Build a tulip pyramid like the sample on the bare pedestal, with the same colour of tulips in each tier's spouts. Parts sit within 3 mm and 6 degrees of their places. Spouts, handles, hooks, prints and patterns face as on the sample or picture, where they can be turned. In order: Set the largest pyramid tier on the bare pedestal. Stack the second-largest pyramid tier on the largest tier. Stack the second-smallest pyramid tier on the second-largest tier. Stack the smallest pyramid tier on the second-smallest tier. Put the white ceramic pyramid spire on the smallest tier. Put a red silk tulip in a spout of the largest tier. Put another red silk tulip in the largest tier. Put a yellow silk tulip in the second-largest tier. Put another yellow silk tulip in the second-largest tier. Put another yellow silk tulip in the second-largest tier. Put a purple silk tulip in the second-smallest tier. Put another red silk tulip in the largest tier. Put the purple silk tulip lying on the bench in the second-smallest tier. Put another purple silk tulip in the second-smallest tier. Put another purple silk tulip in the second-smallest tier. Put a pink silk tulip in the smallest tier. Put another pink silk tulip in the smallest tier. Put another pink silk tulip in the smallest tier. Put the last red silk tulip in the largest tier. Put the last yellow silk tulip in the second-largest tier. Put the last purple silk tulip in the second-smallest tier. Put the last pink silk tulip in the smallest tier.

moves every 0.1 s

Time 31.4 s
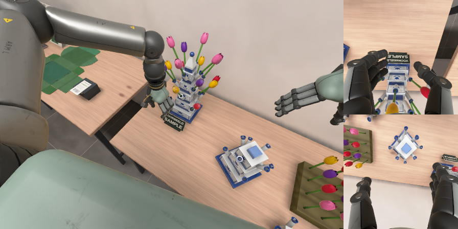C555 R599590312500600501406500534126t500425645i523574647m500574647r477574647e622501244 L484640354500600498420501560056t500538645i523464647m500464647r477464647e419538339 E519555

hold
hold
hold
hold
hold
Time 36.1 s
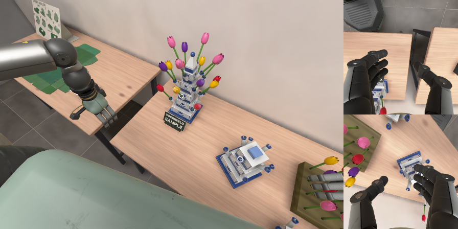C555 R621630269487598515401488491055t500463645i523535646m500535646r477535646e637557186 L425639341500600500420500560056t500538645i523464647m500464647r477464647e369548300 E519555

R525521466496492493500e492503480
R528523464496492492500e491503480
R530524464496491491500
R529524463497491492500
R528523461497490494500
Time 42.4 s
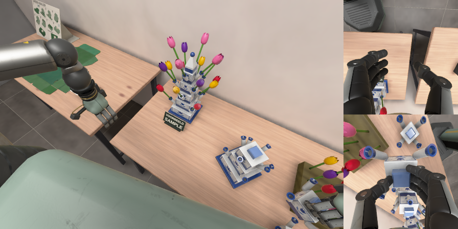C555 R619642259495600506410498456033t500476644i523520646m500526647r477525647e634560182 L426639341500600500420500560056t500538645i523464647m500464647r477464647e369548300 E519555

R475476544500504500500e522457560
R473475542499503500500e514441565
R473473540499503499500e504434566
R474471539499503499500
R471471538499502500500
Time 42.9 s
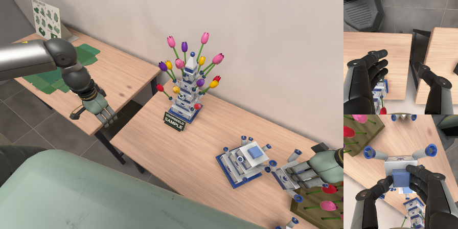C555 R605628282497600504408499461033t500476644i523520646m500526647r477525647e640530216 L425638341500600500420500560056t500538645i523464647m500464647r477464647e369548300 E519555

R472471538499501499500
R472473539498501499500
R471479539498501499500i500498499r500488496
R473495536499501499500
R477510530499501499500e481500546
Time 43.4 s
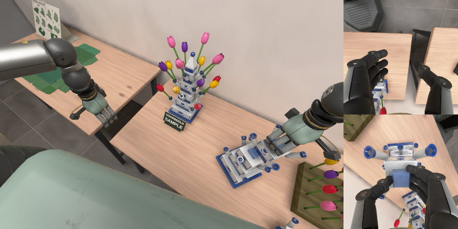C555 R592619301500600501407500463033t500476644i523520646m500526647r477525646e629513246 L426638341500600500420500560056t500538645i523464647m500464647r477464647e369548299 E519555

R487519517
R496520505
R501512498
R502504497
R501500498
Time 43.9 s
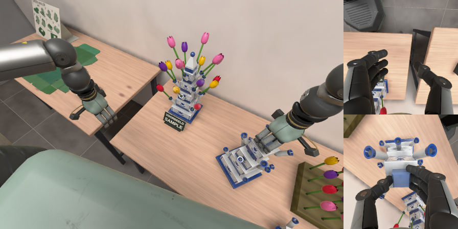C555 R588627306500600500407500463033t500476644i523519645m500526647r477525646e626517255 L425638341500600500420500560056t500538645i523464647m500464647r477464647e369548299 E519555

hold
hold
R500499499
hold
hold
hold
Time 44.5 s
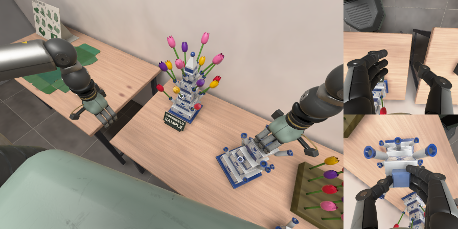C555 R588627306500600500407500463033t500476644i523519645m500526647r477525646e626517255 L425638341500600500420500560056t500538645i523464647m500464647r477464647e369548299 E519555

hold
hold
R501499498
hold
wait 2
R502500500500498501500i500499500m500486496
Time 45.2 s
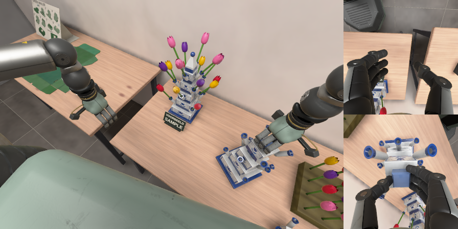C555 R589628306500600500407500463033t500476644i523519645m500526647r477525646e626517255 L425638341500600500420500560056t500538645i523464647m500464647r477464647e369548299 E519555

R504503501500497502500
R503506500500497502500
R501508499
R501509499
R500508499
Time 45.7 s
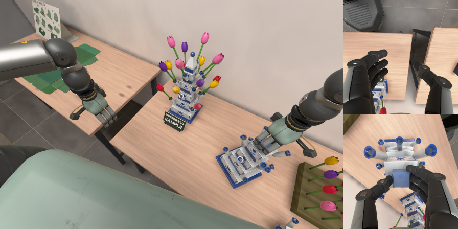C555 R590632306498600500408498460033t500476644i523520646m500526647r477525646e627519255 L425638341500600500420500560056t500538645i523464647m500464647r477464647e369548299 E519555

R500507499
R500506499
R500504498
R500502498
hold
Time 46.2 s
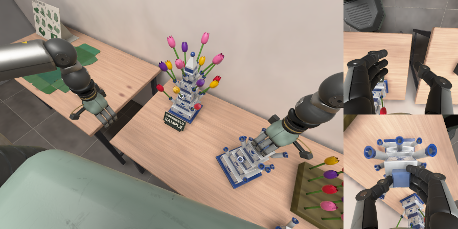C555 R590635306498600500408498460033t500476644i523520646m500526647r477525646e627521257 L425638341500600500420500560056t500538645i523464647m500464647r477464647e369548299 E519555

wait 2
R501499499t500508498i500499500m500493498r500494498
Rt500501500i500499500m500499500r500499500
Rt500499500i500501500m500501500r500501500
hold
Rt500499500i500502500m500501500r500501500
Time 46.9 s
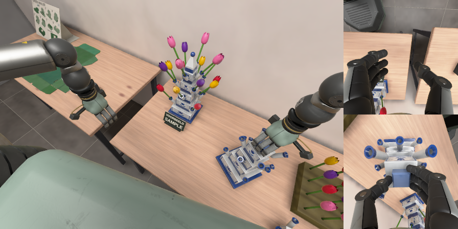C555 R590635307498600500408498460037t500473645i523520646m500528647r477526647e627521257 L426638341500600500420500560056t500538645i523464647m500464647r477464647e369548299 E519555

Ri500502500m500501500r500501500
Rt500495500i500507500m500505500r500505500
Rt500491500i500512501m500507500r500507500
Rt500493500m500505500
Rm500502500
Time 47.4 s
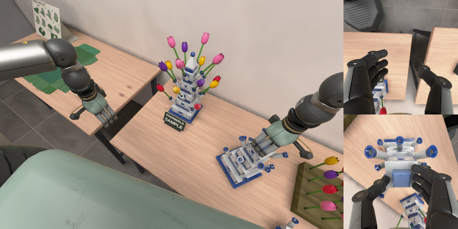C555 R590635307498600500408498460049t500467645i523532647m500534647r477533647e627521257 L426638341500600500420500560056t500538645i523464647m500464647r477464647e369548299 E519555

Rt500498500
hold
R500495499
R500486499
R507480495500498500500
R518478487500495500500
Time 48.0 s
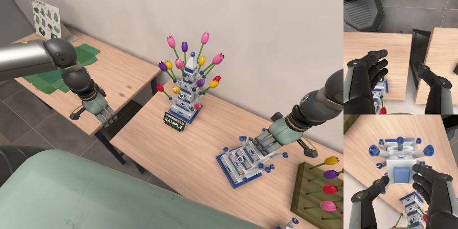C555 R591630306498600500409499459050t500466645i523533647m500534647r477533647e627518254 L426638341500600500420500560056t500538645i523464647m500464647r477464647e369548299 E519555

R530484479500493500500e515498466
R540495473500491500500e518506461
R543506469500489500500e518512460
R539513465500488499500e517516459
R530518461500488499500
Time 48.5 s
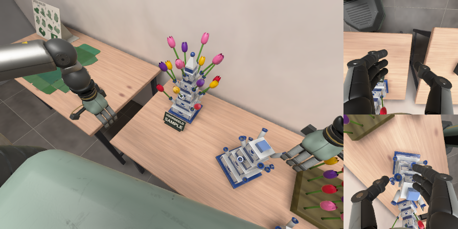C555 R608628294498600500417498445050t500466645i523533647m500534647r477533647e636522232 L425638341500600500420500560056t500538645i523464647m500464647r477464647e369548300 E519555

R523521458500488499500
R517524456500488499500
R511526455500488499500
R508528455500488499500
R506528455500489499500
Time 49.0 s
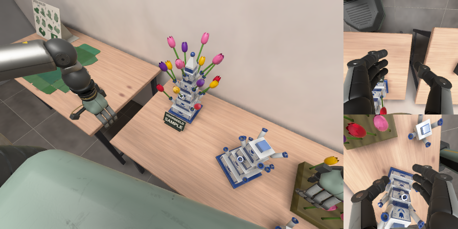C555 R618642270499600500431499427051t500466645i523533647m500534647r477533647e641539206 L425638341500600500420500560056t500538645i523464647m500464647r477464647e369548300 E519555

R502529456500489500500e492566442
R500530456500489500500e482566442
R501530454500490499500e474550447
R502530455500490498500e470536450
R501531460500490499500e470526458
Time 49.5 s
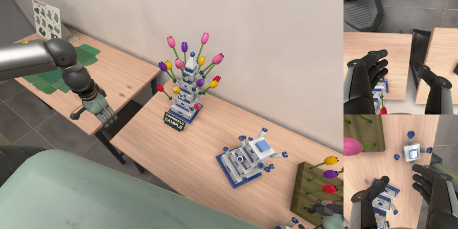C555 R619660244499600500449500414051t500466645i523533647m500534647r477533647e629570176 L425638341500600500420500560056t500538645i523464647m500464647r477464647e369548300 E519555

R501533465500491499500
R500531474500494499500
R500525485500497499500
R500515494
R500506498500499500500
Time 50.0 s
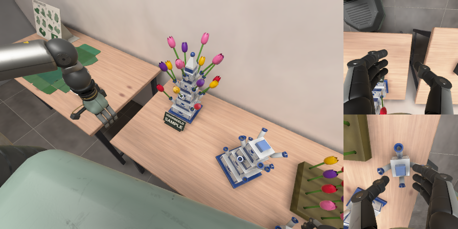C555 R619675233500600500458500409051t500466645i523533647m500534647r477533647e620577165 L426639341500600500420500560056t500538645i523464647m500464647r477464647e369548301 E519555

hold
hold
hold
hold
hold
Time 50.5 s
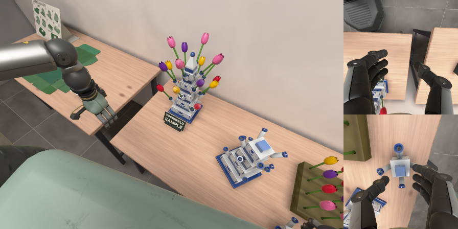C555 R619675233500600500459500409051t500466645i523533647m500534647r477533647e620577165 L426639341500600500420500560056t500538645i523464647m500464647r477464647e369548300 E519555

R499500500
hold
hold
hold
R500504500i500499500m500499500r500499500
R500510500t500505499i500497499m500497499r500497499
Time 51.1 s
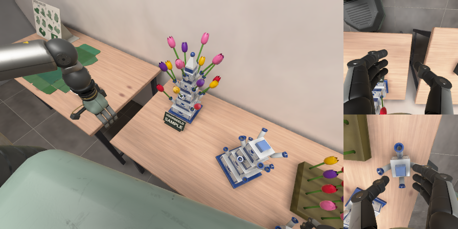C555 R619676233500600500459500409050t500466645i523533647m500534647r477533647e620577165 L426639341500600500420500560056t500538645i523464647m500464647r477464647e369548300 E519555

R501515500t500501500i500498500m500498500r500498500
R500518500t500503500i500498500m500498500r500498500
R500516499t500508499i500496500m500495500r500496500
R500512499t500500501i500500501m500499500r500499500
R500506499i500501500
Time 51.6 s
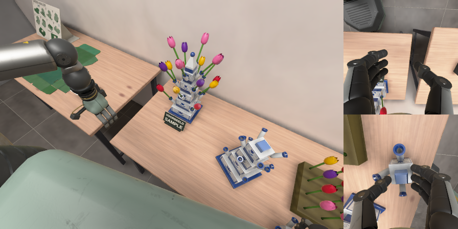C555 R619685233500600500459500409041t500471644i523529647m500529647r477530646e620580167 L426639341500600500420500560056t500538645i523464647m500464647r477464647e369548300 E519555

Rr500501500
Rt500498500m500501500
R499500499
Rt500503500i500498500m500498500r500498500
Rt500506500i500495500m500494500r500495500
Rt500510500i500491500m500491500r500492500
Rt500511500i500489500m500489500r500490500
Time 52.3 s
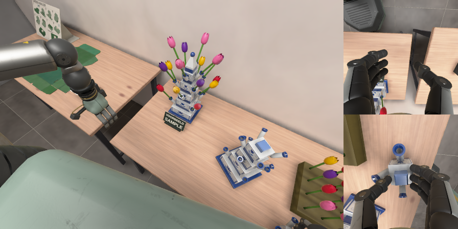C555 R619685233500600500459500409035t500473645i523526647m500525647r477526646e620581167 L426639341500600500420500560056t500538645i523464647m500464647r477464647e369548300 E519555

Rt500511500i500489500m500489500r500489500
Rt500502499i500500499m500499500r500499500
Rt500505497i500501499m500498498r500501499
Rt500510495i500499498m500495497r500499498
Rt500511496i500497499m500493498
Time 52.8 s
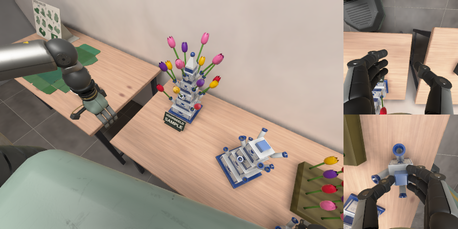C555 R619685233500600500459500409025t500480644i523520645m500522647r477519646e620581167 L426639341500600500420500560056t500538645i523464647m500464647r477464647e369548300 E519555

Rt500510497i500496499m500491498r500496499
R500497499i500497500m500489498
R500491499m500488497r500497500
R500483502500501500500t500508497i500498500m500486496
R500475511500504500500t500509497i500498500m500485495
